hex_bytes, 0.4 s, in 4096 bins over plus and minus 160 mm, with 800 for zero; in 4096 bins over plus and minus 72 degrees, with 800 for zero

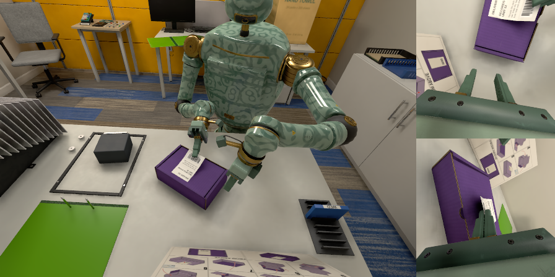R -29 548 499, -13 39 -91, -23 -91 -35, 0. L 90 497 342, -26 97 1, 51 13 85, 40. Base. Camera 1409, 2 68 73, 100 -4 0

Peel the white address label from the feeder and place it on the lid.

7FA7EA811800800800DF1800800800800800800A2E800800800
